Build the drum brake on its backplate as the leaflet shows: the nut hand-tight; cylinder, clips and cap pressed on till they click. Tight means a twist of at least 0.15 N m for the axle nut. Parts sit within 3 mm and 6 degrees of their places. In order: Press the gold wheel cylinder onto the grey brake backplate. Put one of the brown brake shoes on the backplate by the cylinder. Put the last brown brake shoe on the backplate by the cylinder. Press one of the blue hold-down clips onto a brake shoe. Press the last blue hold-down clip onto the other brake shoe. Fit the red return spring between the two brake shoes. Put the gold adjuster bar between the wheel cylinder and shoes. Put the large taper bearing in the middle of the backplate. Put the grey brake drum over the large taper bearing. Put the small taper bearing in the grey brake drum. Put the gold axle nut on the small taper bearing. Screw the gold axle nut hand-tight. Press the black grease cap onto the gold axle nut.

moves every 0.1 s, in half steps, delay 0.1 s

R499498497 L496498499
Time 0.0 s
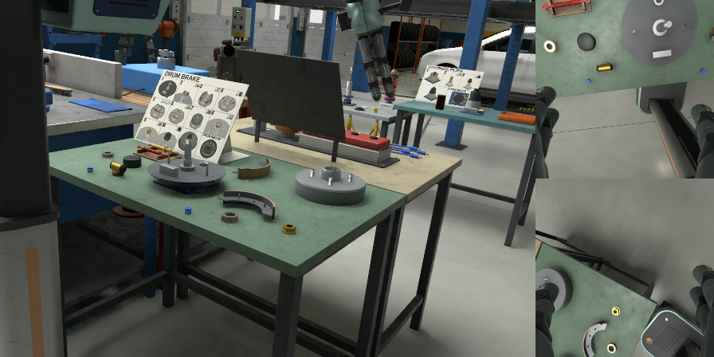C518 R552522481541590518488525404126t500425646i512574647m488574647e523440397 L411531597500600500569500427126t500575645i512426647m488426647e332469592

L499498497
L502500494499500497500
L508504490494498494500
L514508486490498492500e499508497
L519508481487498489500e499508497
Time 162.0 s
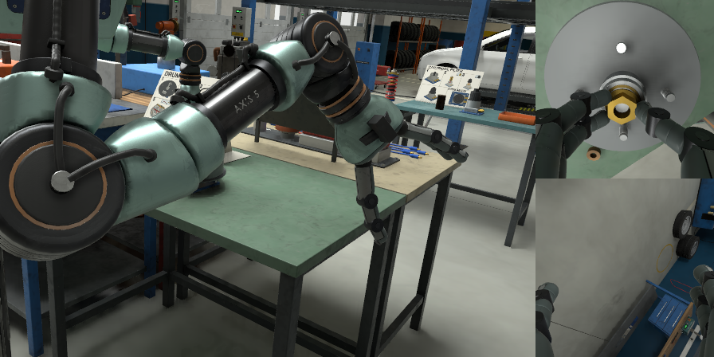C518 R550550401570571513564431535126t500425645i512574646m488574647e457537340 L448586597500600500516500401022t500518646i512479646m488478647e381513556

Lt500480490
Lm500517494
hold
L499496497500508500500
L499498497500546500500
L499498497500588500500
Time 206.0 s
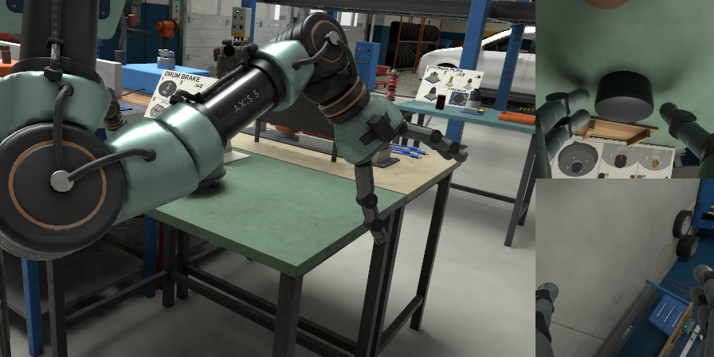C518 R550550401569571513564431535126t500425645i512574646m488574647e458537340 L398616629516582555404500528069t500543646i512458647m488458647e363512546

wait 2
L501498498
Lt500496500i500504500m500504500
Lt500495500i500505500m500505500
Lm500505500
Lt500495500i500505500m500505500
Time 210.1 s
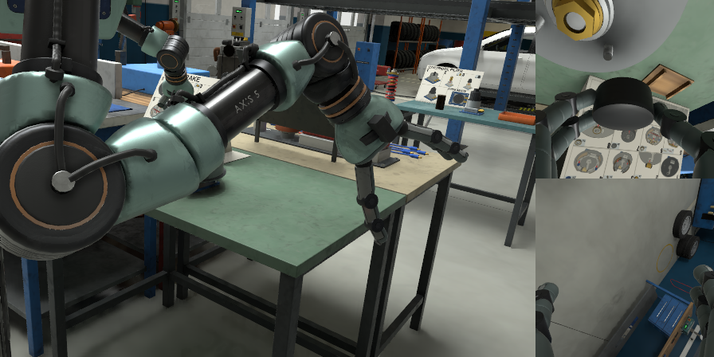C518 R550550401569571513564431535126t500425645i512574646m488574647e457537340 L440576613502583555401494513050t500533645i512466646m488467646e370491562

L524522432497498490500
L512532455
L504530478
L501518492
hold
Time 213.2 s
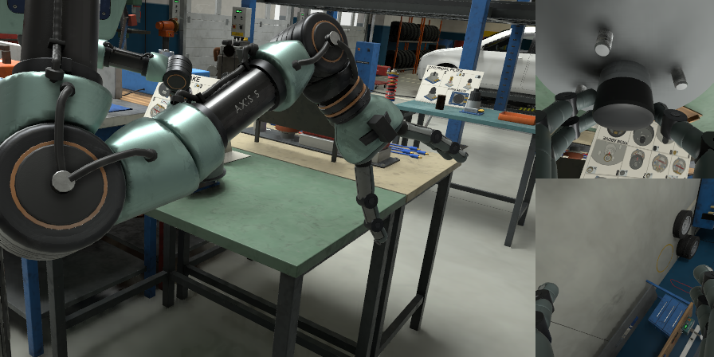C518 R550550401569571513564431535126t500425645i512574646m488574647e458537340 L447588596505585552400500510050t500533645i512467646m488467646e370519545

hold
Lt500483496i500513498m500513498
Lt500499500i500501500m500501500
Lt500502500i500499500m500499500
Lt500502500i500497500m500498500
Lt500503500i500496500m500496500
Lt500505500i500494500m500494500
Lt500506500
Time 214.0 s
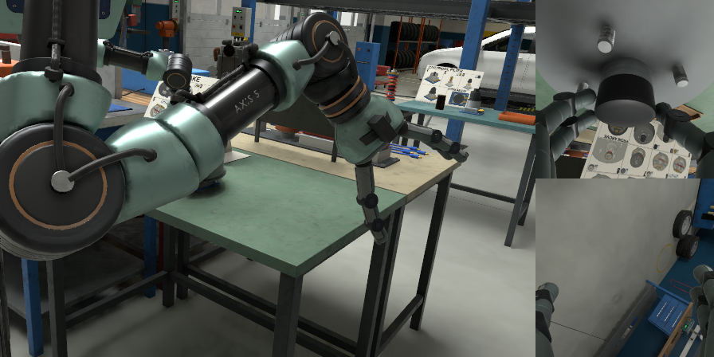C518 R550550401570571513564431535126t500425645i512574646m488574647e458537340 L448588597506585552400501510056t500537645i512464646m488465647e370518546

L497500497t500504500
hold
hold
L498488499
L498472499
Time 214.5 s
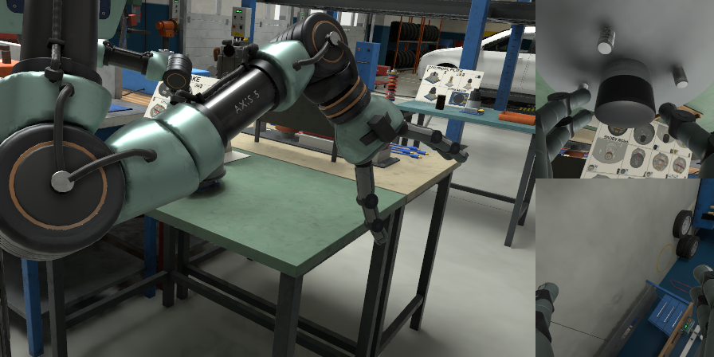C518 R550550401569571513564431535126t500425645i512574646m488574647e457537340 L447588596506585552400501510066t500542645i512459646m488460647e370518546

L499462497
L499462497
L498472499
hold
L499496497
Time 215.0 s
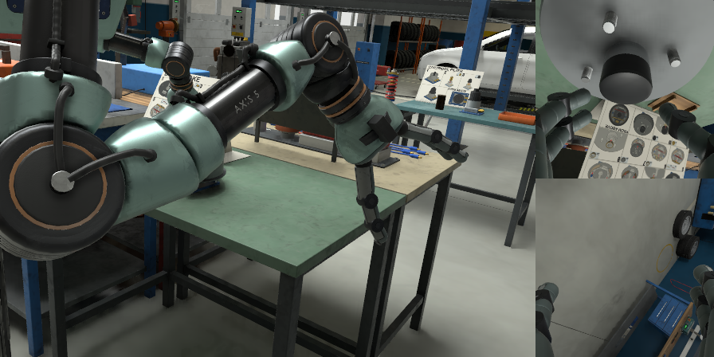C518 R550550401570571513564431535126t500425645i512574646m488574647e457537340 L447580597506585552400501510066t500542645i512459646m488460647e369509552

hold
hold
L492490523t500508500i500491500m500491500
L485484548t500512500i500488500m500487500
L481478572i500489500
L480476580
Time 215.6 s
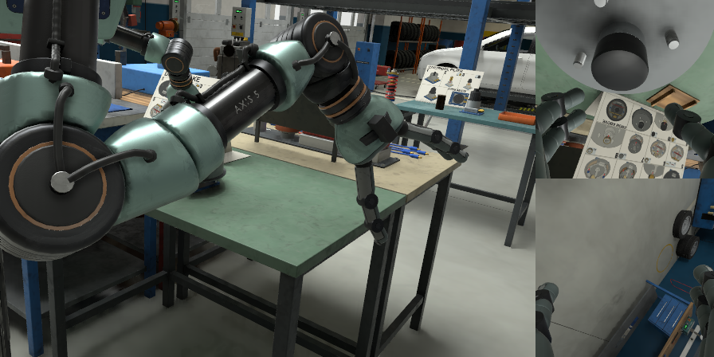C518 R550550401570571513564431535126t500425645i512574646m488574647e457537340 L446578601506585552400501510078t500548645i512453647m488453647e369503556

L480474580m500498500
L481476570
L484480556
L490484541
L494490521
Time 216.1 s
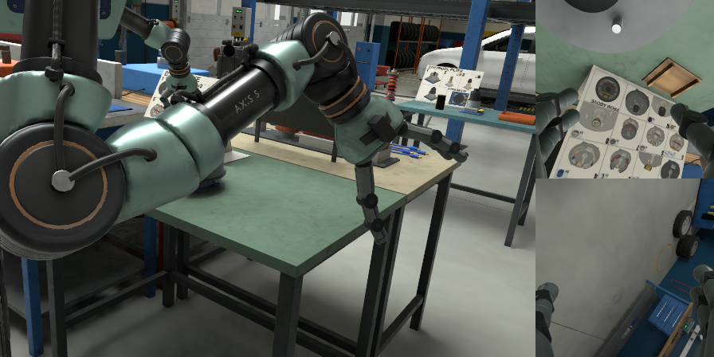C518 R550550401570571513564431535126t500425645i512574646m488574647e457537340 L441573622506585552400501510090t500554645i512448646m488447647e373487564

hold
L496498499
hold
hold
hold
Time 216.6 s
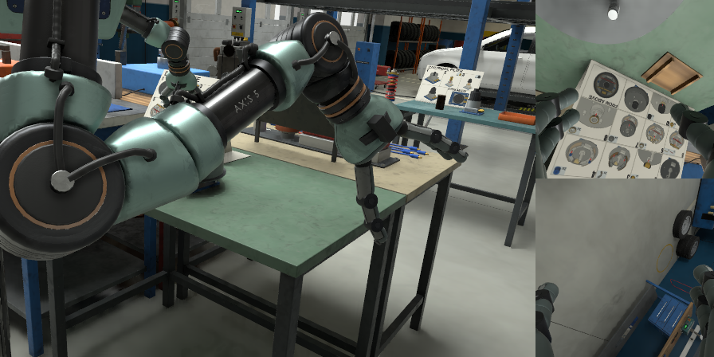C518 R550550401570571513564431535126t500425645i512574646m488574647e457537340 L441572624506585552400501510090t500554645i512448646m488447647e373486564

hold
hold
L498498495
hold
hold
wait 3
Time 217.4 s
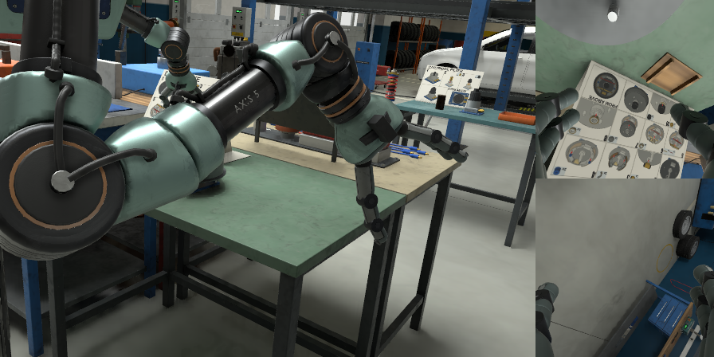C518 R550550401570571513564431535126t500425645i512574646m488574647e457537340 L441573623506585552400501510090t500554645i512448646m488447647e373486564

hold
hold
hold
hold
hold
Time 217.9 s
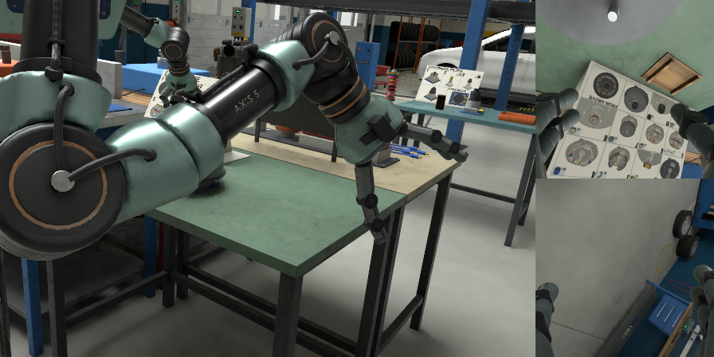C518 R550550401570571513564431535126t500425645i512574646m488574647e457537340 L441573623506585552400501510090t500554645i512448646m488447647e373486564

done
